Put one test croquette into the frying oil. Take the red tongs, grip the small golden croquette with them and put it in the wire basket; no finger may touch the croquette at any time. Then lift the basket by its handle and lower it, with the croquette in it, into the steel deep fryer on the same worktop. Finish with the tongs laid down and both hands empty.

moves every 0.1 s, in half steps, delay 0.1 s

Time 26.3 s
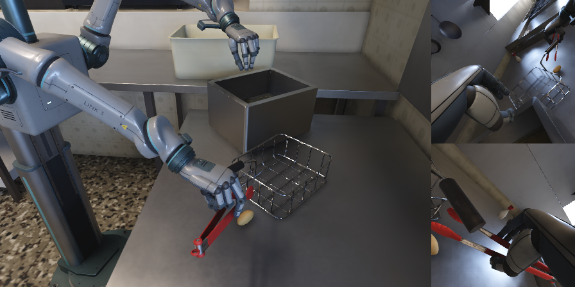C534 R508616357528593476587465466032t515520623i524567623m507566624r492530574l482531565e399535384 L524574470519595476452531582026t515473622i523432623m506431623r492469578l482468570e427509516

R499544510499498506500m500500499
R503538506
R504530502t500506499i500501500r500502506l500501508
R504526498t501511499i499498500m499495499r500501505l501501506
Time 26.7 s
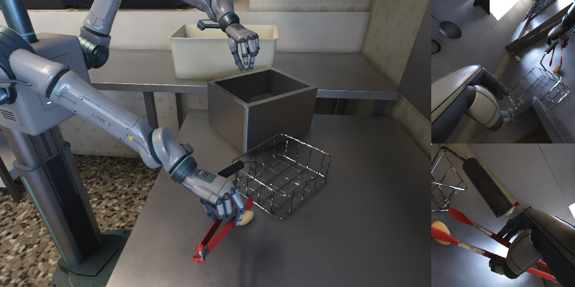C534 R508625358525594476589468467038t515516622i524569623m507568623r491530571l482531563e402540384 L524574470519595476452531582026t515473622i523432623m506431623r492469578l482468570e427509516

R504524496t501513498i499497499m499494498r500500499l501500501
R506526497t501511498i499496499l502499496
R506526497t500508498i500496499m500494498
R506520499t499506499r500499496l501500496
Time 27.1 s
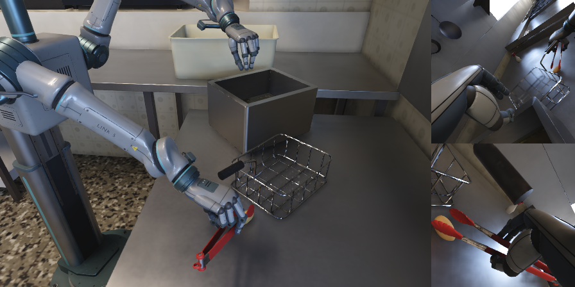C534 R509631358525594476589468467030t516522622i523567622m506566623r492530574l482531566e403545382 L524574470519595476452531582026t515473622i523432623m506431623r492469578l482468570e427509516

Rr500499496l501500497
Ri500498500r500499496l501500497
Rt499504499i500500501m500498499r500499496
Rt499503500i500501501m500498500r500500497
